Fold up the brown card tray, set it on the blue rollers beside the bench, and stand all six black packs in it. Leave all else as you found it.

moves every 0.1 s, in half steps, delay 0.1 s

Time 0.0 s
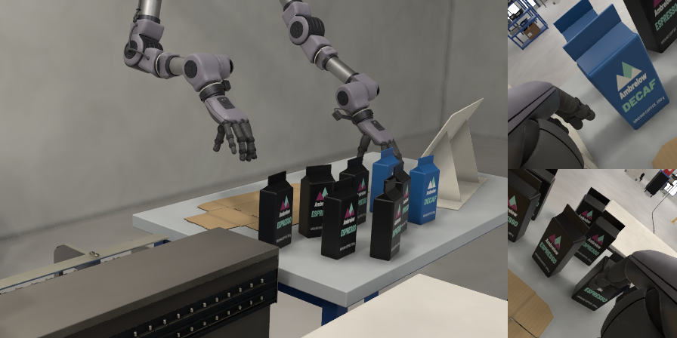C514 R490587661500600500575500433096t515488623i526605624m505606625r484606622l460602603e422536740 L589611725500600500425500566096t515512623i526395624m505394625r484394622l460398603e541519805

hold
R520480510498496494500 L502492504494498494500
R550450523496490486500 L506480514484494484500
R571426537496484482500 L506462528476492478500
R577418541498482480500 L504438532474490476500
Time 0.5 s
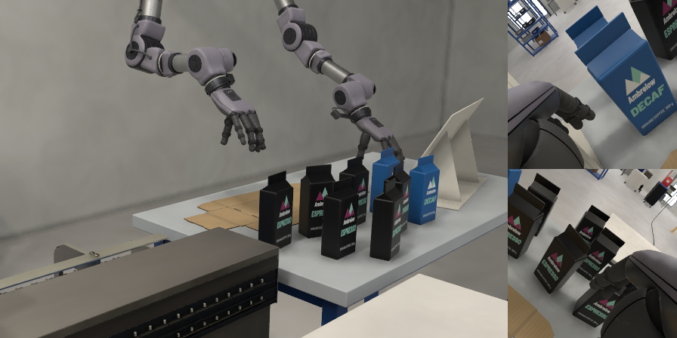C514 R497580664506600498578494437096t515488623i526605624m505606625r484606622l460602603e423536741 L590608727507599493424510564096t515512623i526395624m505394625r484394622l460398603e536525810

R579418537498482478500 L502416532474490474500
R581418535498482478500 L500402534474492474500
R585420535500482480500 L501394536476492476500
R590426531502480482500 L503392536478492476500
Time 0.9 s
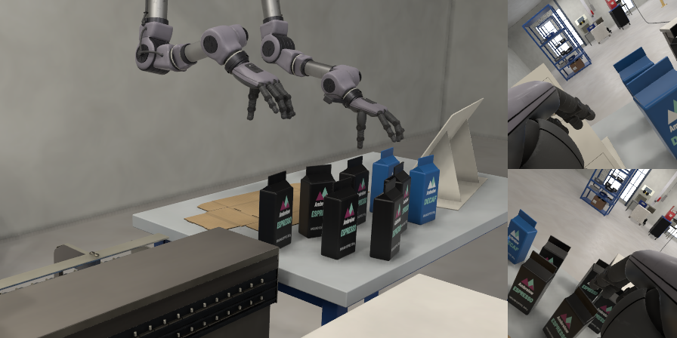C514 R514563672521598498583481448096t515488623i526605624m505606625r484606622l460602603e430537744 L591590733525594476424534555096t515512623i526395624m505394625r484394622l460398603e519536825

R600434525506478484500 L500390532478494478500
R606446518510478488500 L498392532480496478500
R612460514514478492500 L500416524486496484500
R620468512518476498500 L500456514
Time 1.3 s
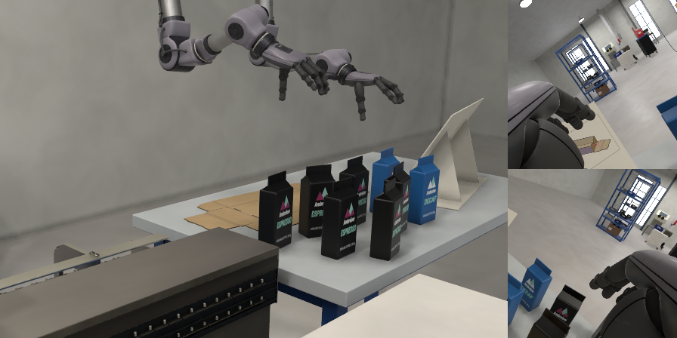C514 R536550677531595507588474460096t515488623i526605624m505606625r484606622l460602603e446536742 L592567740540584464429553546096t515512623i526395624m505394625r484394622l460398603e509539835

R620476516520474502500
R620480520522472506500
R614484530524472510500
R611480540526470514500
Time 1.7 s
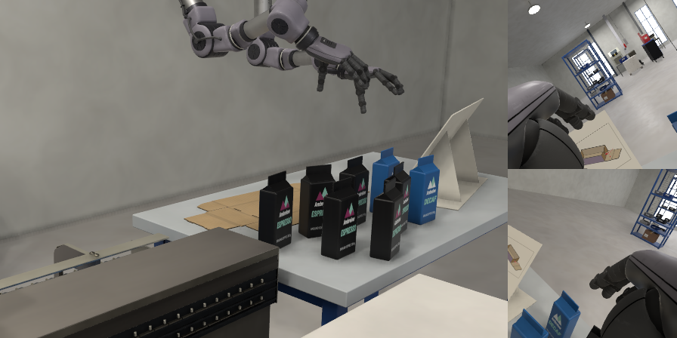C514 R560546682525593527595482475096t515488623i526605624m505606625r484606622l460602603e470524734 L592564741542583464429555544096t515512623i526395624m505394625r484394622l460398603e507540836

R583482539520476512500
R536490519510488506500
L496500500500500500500
R498504498 L498500500
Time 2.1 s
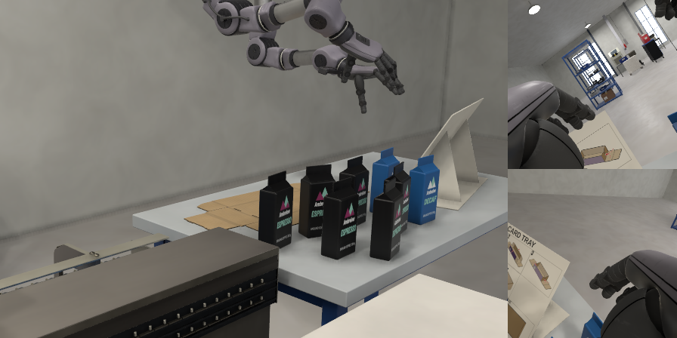C514 R574542689514590541599491487096t515488623i526605624m505606625r484606622l460602603e487508728 L592564740542583463429555544096t515512623i526395624m505394625r484394622l460398603e507540836

R500502498
hold
hold
hold
hold
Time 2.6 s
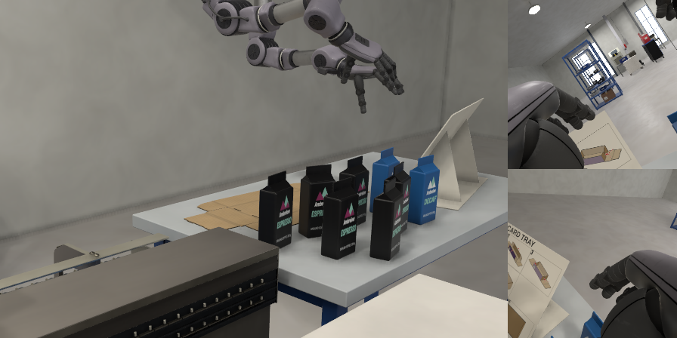C514 R574543688514590541599491487096t515488623i526605624m505606625r484606622l460602603e487508728 L592564740542583463429555544096t515512623i526395624m505394625r484394622l460398603e507540836

hold
B498499500
B491494500
B481488500
R494502500 B470481500
B461475500
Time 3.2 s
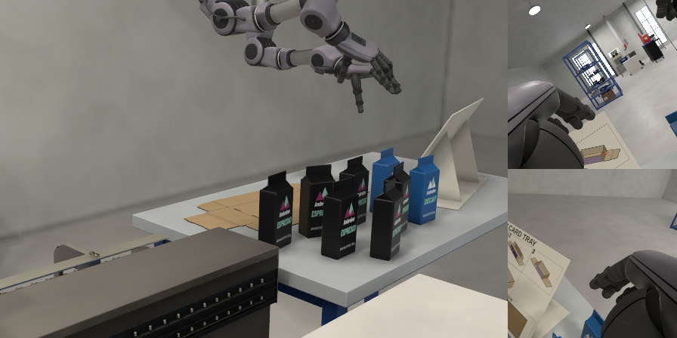C514 R570543689514590541599490487096t515488623i526605624m505606625r484606622l460602603e483508728 L588564741542583463429555544096t515512623i526395624m505394625r484394622l460398603e503540837

B454471501
B449468501
B444465501
R498502500 B442464500
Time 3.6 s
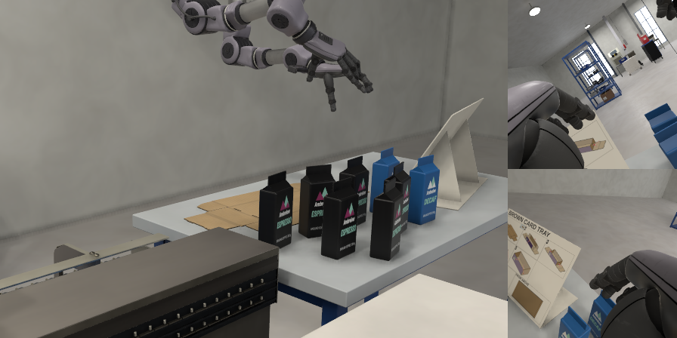C514 R552543692514590541599491487096t515488623i526605624m505606625r484606622l460602603e461508732 L570564744542583463429555544096t515512623i526395624m505394625r484394622l460398603e481540841

B443464500
B446465500
B450468501
B456472501
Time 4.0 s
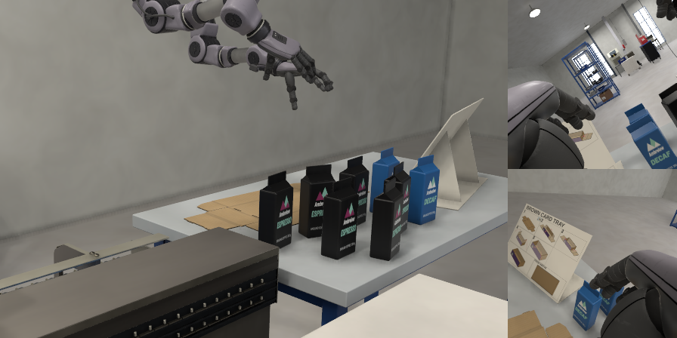C514 R520543697514590541599491487096t515488623i526605624m505606625r484606622l460602603e434508736 L539564750542583464429555544096t515512623i526395624m505394625r484394622l460398603e454540845

B463477500
B473483500
B482489500
hold
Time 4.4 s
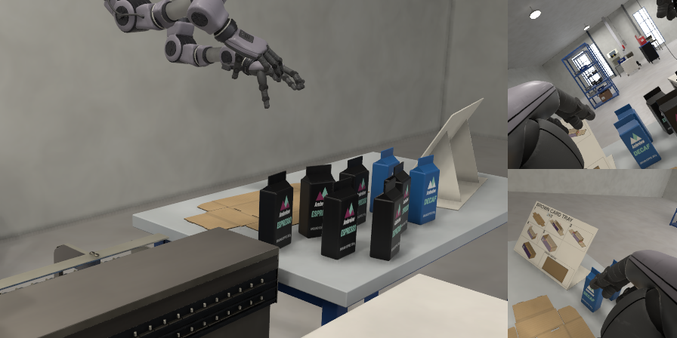C514 R502543700514590541599491487096t515488623i526605624m505606625r484606622l460602603e415508740 L520564753542583464429555544096t515512623i526395624m505394625r484394622l460398603e435540848

hold
hold
hold
hold
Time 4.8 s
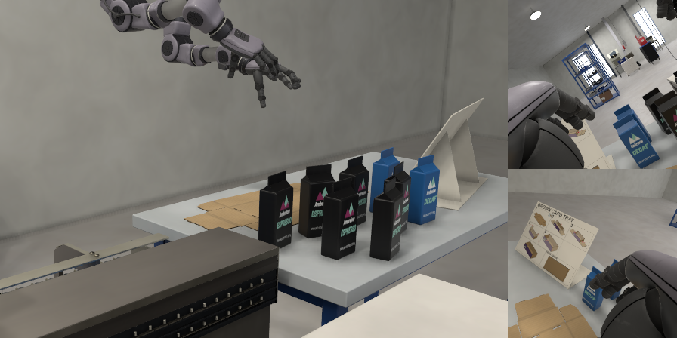C514 R500543701514590541599490487096t515488623i526605624m505606625r484606622l460602603e413508740 L518564753542583464429555544096t515512623i526395624m505394625r484394622l460398603e433540849

hold
hold
Lt505497501i500497499m500499500
Lt534476501i501487494m500492499r500497499
Lt557446489i502478488m500478495r499488496l499496497
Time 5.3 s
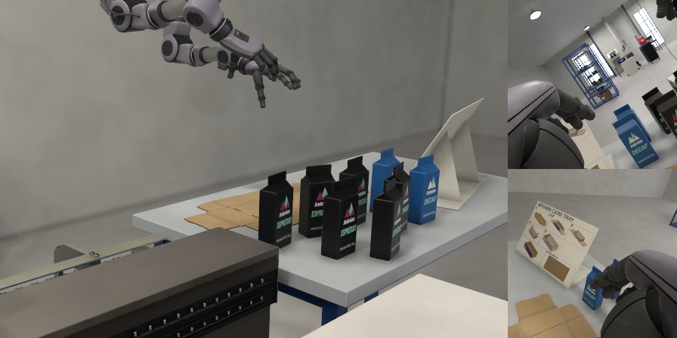C514 R500543701514590541599491487096t515488623i526605624m505606625r484606622l460602603e413508740 L518564753542583464429555544096t515512623i526394624m505394625r484394622l460398603e433540849

Lt552421469i504467475m500465486r498475488l498492495
Lt514413454i503476480m500469484r497473484l497485488
Lt484435462i502487488m500481487r498481487l496483485
Li501495495m500490491r499490492l498489490
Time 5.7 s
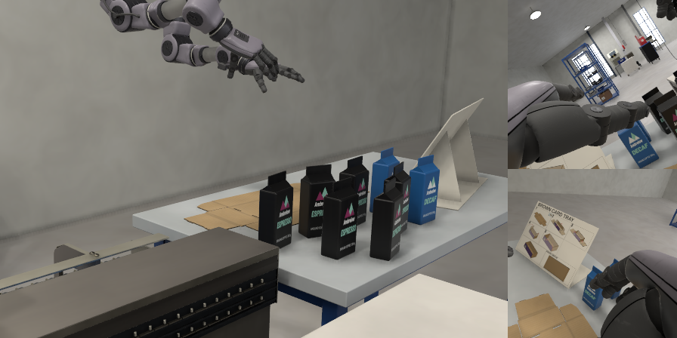C514 R500543701514590541599491487096t515488623i526605624m505606625r484606622l460602603e413508740 L518564753542583464429555544056t581431595i529363604m505359613r481370611l459391598e433540849

Lt487490495i500499498
Lt497499500i498516510m500507505r500502501l500500499
Lt503503502i496540513m500533515r502520510l502509507
Lt505505504i495550504m500552510r504543511l506528511
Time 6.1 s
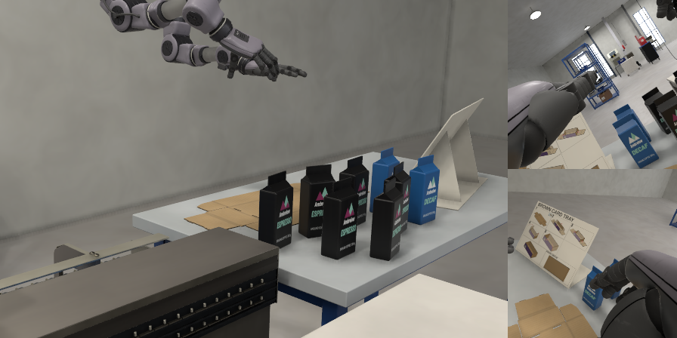C514 R500543701514590541599491487096t515488623i526605624m505606625r484606622l460602603e413508740 L518564753542583464429555544028t558398575i530361602m505350605r480360603l456380589e433540849

Lt505505504i497538494m500550500r505550500l509541505
Lm500530494r503538492l508538495
hold
Li500503497m500506496
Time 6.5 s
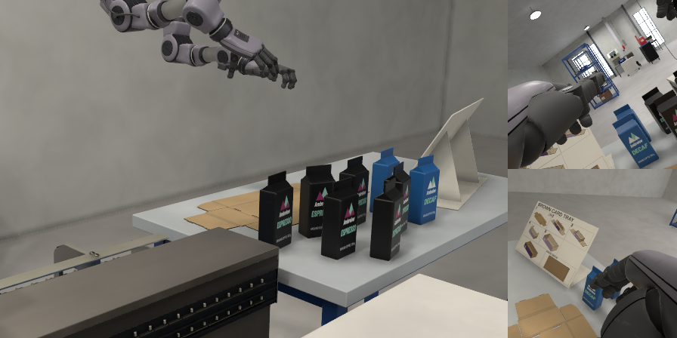C514 R500543701514590541599491487096t515488623i526605624m505606625r484606622l460602603e413508740 L518564753542583464429555544000t564403580i524416608m505410615r486416609l465423596e433540849

Ll501503498
Lm500502498
L504496498498498498500
L512490496496496494500
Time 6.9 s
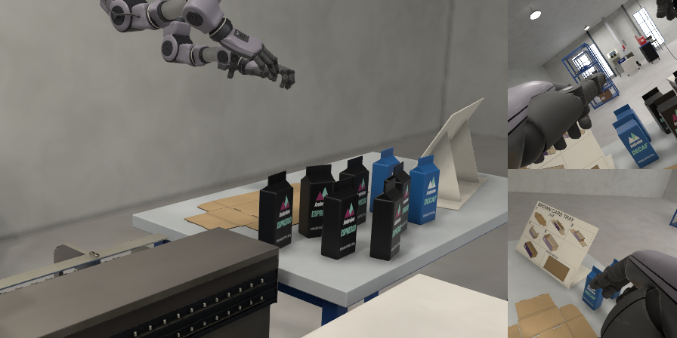C514 R500543701514590541599491487096t515488623i526605624m505606625r484606622l460602603e413508740 L518564753542583464429555544000t565404580i524419605m505416611r486421606l467431591e433540849

L520480492492496490500
L526474490488496488500
L532464488484494484500
L536454483482494480500
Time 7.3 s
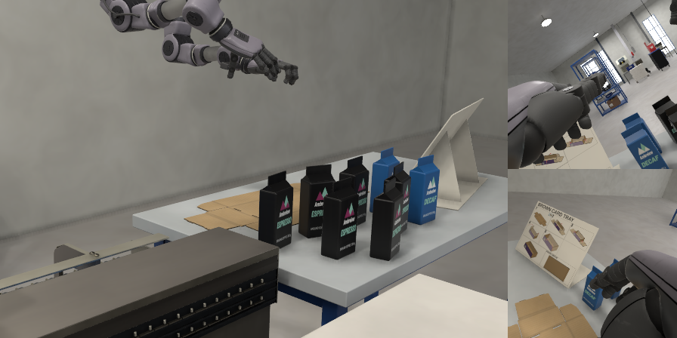C514 R500543701514590541599491487096t515488623i526605624m505606625r484606622l460602603e413508740 L522560752548578460432562539000t565404580i524419605m505416611r486421606l467432591e434539847

L536444477478496476500
L532440472476500474500
L529432466474506472500
L523428462474512470500
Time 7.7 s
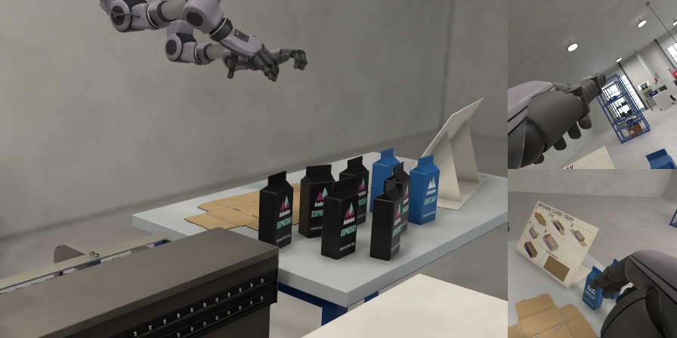C514 R500543701514590541599491487096t515488623i526605624m505606625r484606622l460602603e413508740 L530549747560563451442577526000t565404580i524419605m505416611r486421606l467432591e437538843

L515424458474520470500
L503428452478528472500
L493434448482534476500e526488472
L485442446488540480500e524486468
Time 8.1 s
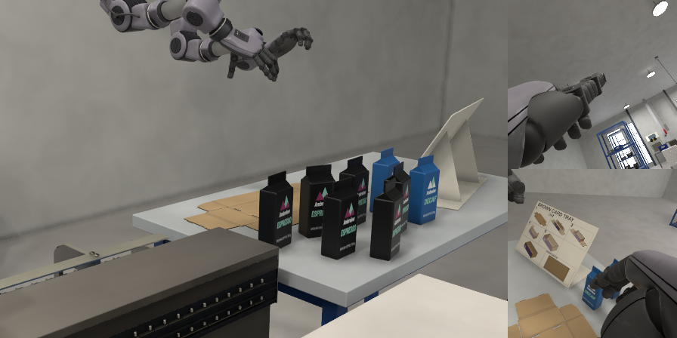C514 R500543701514590541599491487096t515488623i526605624m505606625r484606622l460602603e413508740 L533533737563539433462591518000t565404580i524419605m505416611r486421606l467432591e443536838

L477456444496546486500
L473470448504548492500
L473488454514546500500
L475502460524544508500
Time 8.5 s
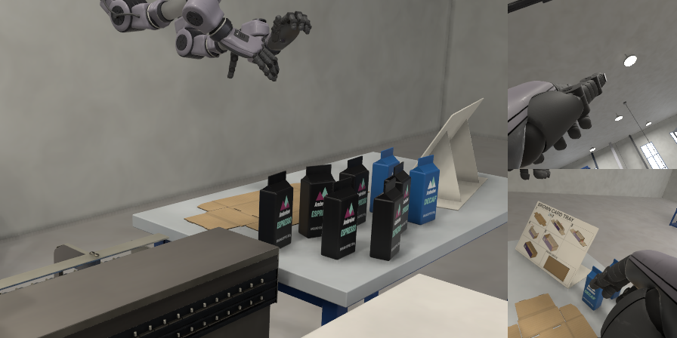C514 R500543701514590541599491487096t515488623i526605624m505606625r484606622l460602603e413508740 L529523726546530416478595521000t565404580i524419605m505416611r486421606l467432591e448533831

L482514470532538514500
L490524480538532519500
L498530492544522523500
L508532504546512525500
